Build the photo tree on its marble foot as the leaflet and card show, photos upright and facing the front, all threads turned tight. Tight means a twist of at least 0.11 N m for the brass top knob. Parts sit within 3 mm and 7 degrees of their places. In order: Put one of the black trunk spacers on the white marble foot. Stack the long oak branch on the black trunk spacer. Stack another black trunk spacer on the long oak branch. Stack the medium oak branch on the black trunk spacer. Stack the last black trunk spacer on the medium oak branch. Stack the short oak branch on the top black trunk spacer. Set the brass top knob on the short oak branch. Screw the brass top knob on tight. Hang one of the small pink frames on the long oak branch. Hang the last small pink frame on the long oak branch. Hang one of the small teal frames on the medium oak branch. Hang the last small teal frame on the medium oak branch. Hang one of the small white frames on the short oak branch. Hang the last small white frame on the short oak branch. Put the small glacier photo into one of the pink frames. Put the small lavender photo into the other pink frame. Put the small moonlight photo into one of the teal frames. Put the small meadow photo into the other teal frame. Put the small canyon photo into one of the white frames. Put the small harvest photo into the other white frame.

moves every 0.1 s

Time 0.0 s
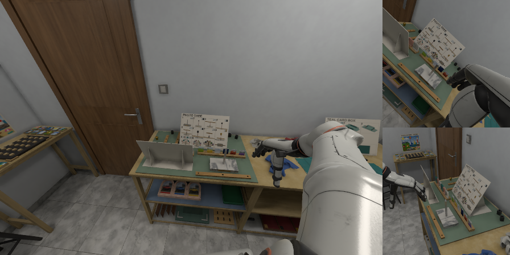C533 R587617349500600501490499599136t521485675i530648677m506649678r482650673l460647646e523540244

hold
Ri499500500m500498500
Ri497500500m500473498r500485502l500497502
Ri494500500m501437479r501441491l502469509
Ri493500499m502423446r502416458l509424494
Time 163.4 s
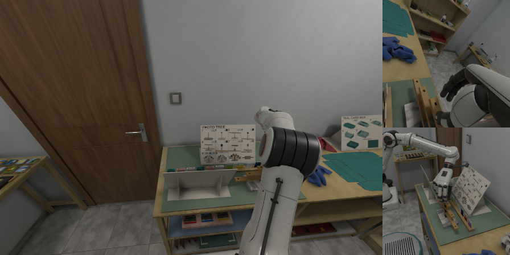C533 R626641379500600500576500435035t523537676i533593678m509594678r486556592l470556584e558552305

R504499497500489500500r500501501
R503499496501489500500t498501500
R502499496501489500500
R502499496500488500500
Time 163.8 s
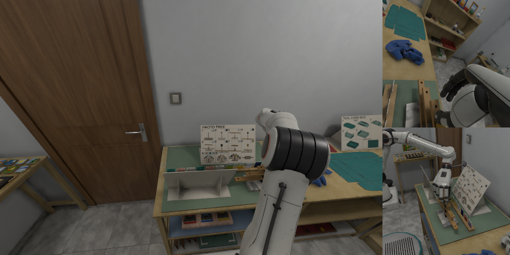C533 R628641378500600500586500449034t524538677i533593678m509594678r486557593l470556584e557549300

R501499496500488500500t496500500
R500499495500489500500t494500500
R500499494500489500500
R499499494500488500500t492497500
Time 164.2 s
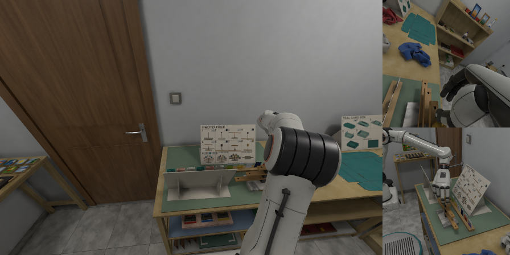C533 R629641377500600499593500464031t524541676i533593678m509594678r486557593l470556584e555547295

R497499495501489500500t493495500
R496500496501488500500t494493500
R496500496500489500500t496492501
R497500497500493500500t498490501
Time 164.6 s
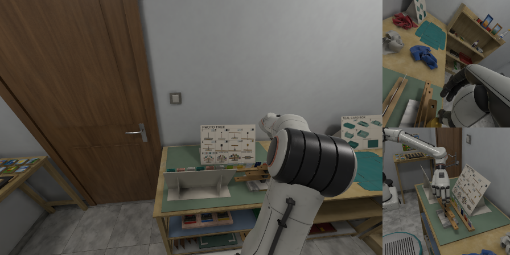C533 R629641376500600499598500481030t518542675i533593678m509594678r486557593l470556584e553544289

Rt499490502
Rt501490502
R497500500t502490502
Rt503489502
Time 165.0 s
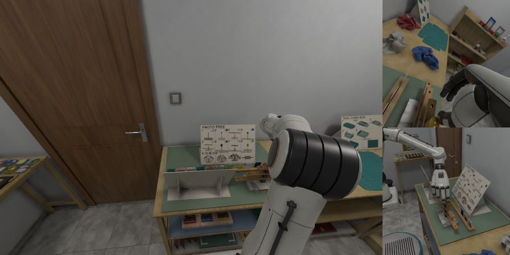C533 R629641376500600500599500483032t517540676i533593678m509594678r486557593l470556584e553544288

Rt504489502
Rt505489502
Rt506488502
R496500501500499500500t507488502
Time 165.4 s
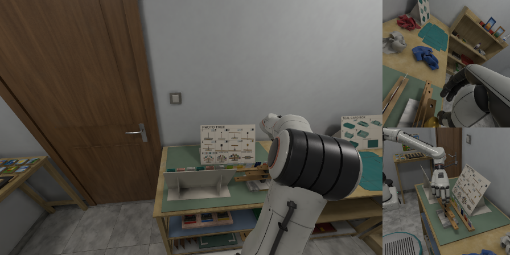C533 R629641376500600499599500484033t518539676i533593678m509594678r486557593l470556584e553544288

R496500500500495500500
R495501500500491500500t507487501
R493501500501489500500
R492500500501489500500
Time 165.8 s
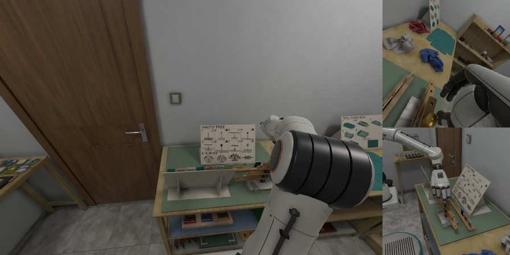C533 R628641375500600499600500498035t521537676i533593678m509594678r486557593l470556584e551542285

R492500501501490500500t506487502
R492500502500489500500
R492500502500489500500t506493502
R492500502501489500500t505498501
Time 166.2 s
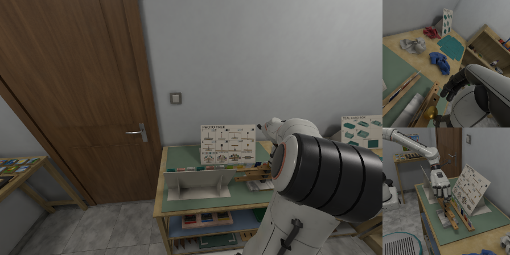C533 R626641375501600499599500516046t523526678i533593678m509594678r486557593l470556584e550541280

R493500502501489500500t504502500
R494499503500489500500t503505500
R494499503500490501500t501507499
R494499503501490501500t500508499
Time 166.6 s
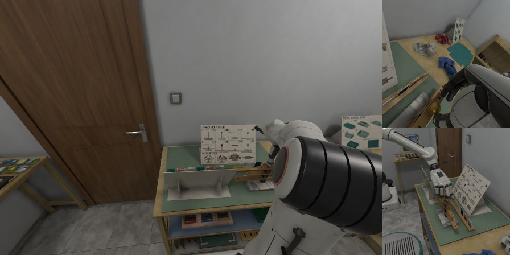C533 R623641377500600499595500532042t525530678i533593678m509594678r486557593l470556584e548540277

R494500503501489500500t499508499
R494499504501489500500t499507499
R494499505501489500500
R495499505500489500500t500505499
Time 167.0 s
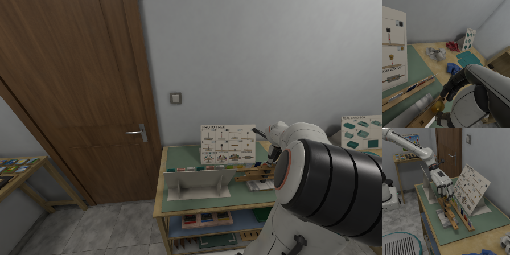C533 R621641379501600500588499547037t522535677i533593678m509594678r486557593l470556584e547539275

R495499505500489501500
R495499506501491501500
R496499506
R497500507
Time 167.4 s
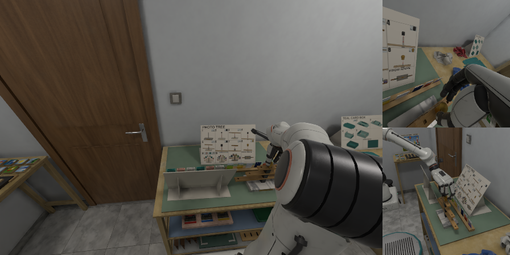C533 R618641382500600500582500557036t521536677i533593678m509594678r486557593l470556584e547539274

R498500507500500500500
R499500507t502504500
R500500507
R502499506t501504499
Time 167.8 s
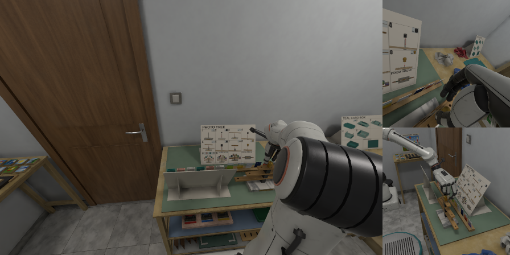C533 R618641385500600499582500558035t523537677i533593678m509594678r486557593l470556584e548540276

R503499506
R504500505t499503499
R504500504t498502500
R505499504t497502500
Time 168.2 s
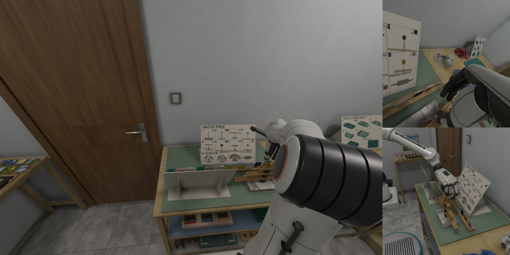C533 R620641387500600499582500557034t524538677i533593678m509594678r486557593l470556584e550540279

R506500503t497501500
R507500501t497501499
R507499500t497500499
R507499499t496500500
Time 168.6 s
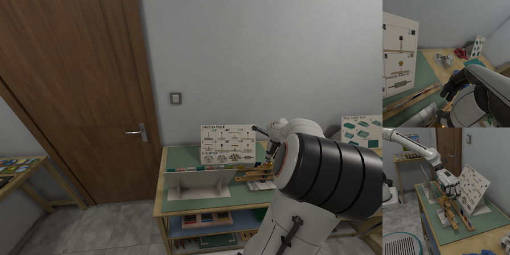C533 R622641389500600500582500557033t524539676i533593678m509594678r486557593l470556584e551541281

R507499498t495499500
R508500496t494500500
R508500494t493500500
R507500493t492498500
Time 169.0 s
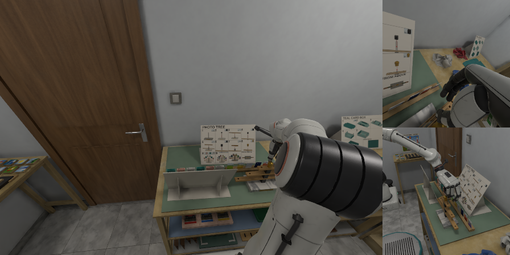C533 R626641388500600500582500557030t523542676i533593678m509594678r486557593l470556584e552541281

R505500493
R504500492t494493501
R503500491t495492501
R501500492t497490501
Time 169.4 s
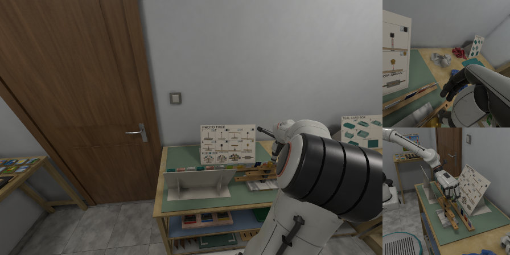C533 R628641386500600500582500557030t518542676i533593678m509594678r486557593l470556584e552541280

Rt498490501
R498500497t500489502
Rt502489502
Rt503489502
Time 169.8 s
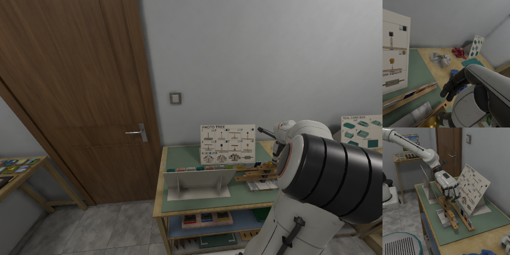C533 R628641385501600500582500558033t516539676i533593678m509594678r486557593l470556584e552541280

Rt505490502
Rt506490502
Rt507489502
R497500497t508489502
R497501495t508489502
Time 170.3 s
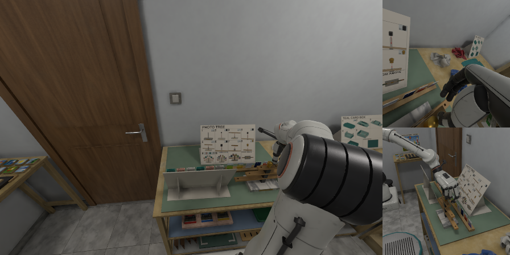C533 R629641384501600500581499558034t518538676i533593678m509594678r486557593l470556584e552541280

R496501493t508489501
R495501491t508489501
R494501491
R493500492t506487502
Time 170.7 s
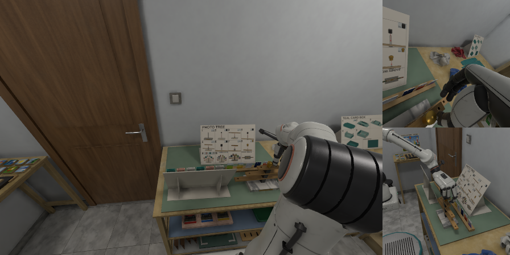C533 R628641382501600500581500558035t521537676i533593678m509594678r486557593l470556584e551540278

R492500494t507489502
R491500495
R491500495t506496501
R492500496t505500500
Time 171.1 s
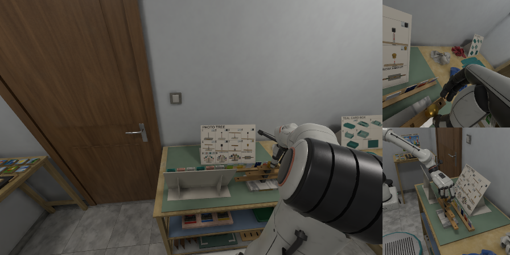C533 R626641379501600500582500558046t525526678i533593678m509594678r486557593l470556584e549540275

R492500498t503504500
R492500498t501506500
R492500499t500507499
R492499500t499507499
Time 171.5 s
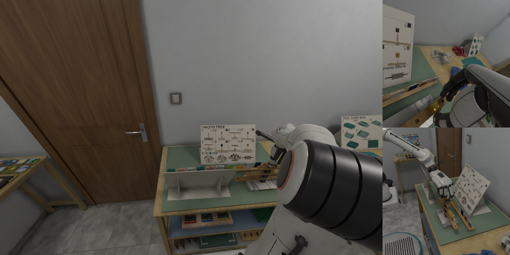C533 R623641378501600500582500558041t525531678i533593678m509594678r486557593l470556584e548539274

R492499502t498506499
R493499503t498506499
R494500504t498505499
R495500504
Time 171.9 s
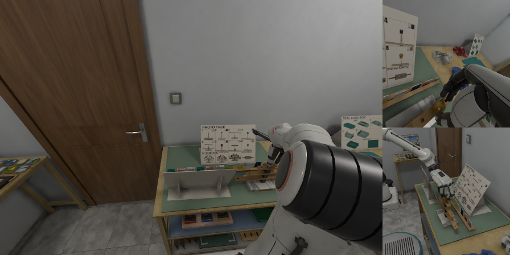C533 R620641380501600500582500557036t521536677i533593678m509594678r486557593l470556584e547539274

R495499505
R496499506
R497500507t501503500
R499500507
